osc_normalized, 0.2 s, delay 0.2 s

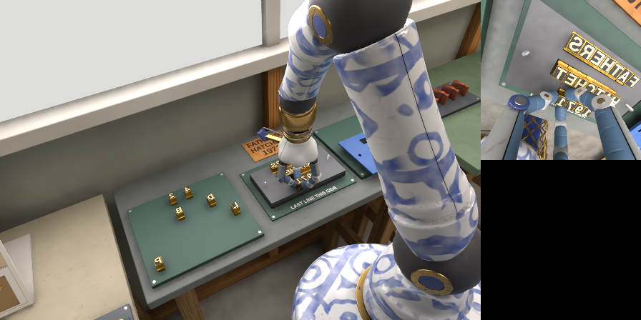R 370 -162 33, -3 -5 -100, -42 -91 6, 14, tips 0 -13 146, 14 7 146, -15 8 146. Base. Camera 89 346 665, 49 -53 -69, -78 -63 -6

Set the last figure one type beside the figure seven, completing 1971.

[0.000, 0.000, 0.000, 0.000, 0.000, 0.000, 0.68, 0.000, -0.013, 0.000, 0.015, 0.005, -0.002, -0.014, 0.007, 0.000, 0.000, 0.000, 0.000]
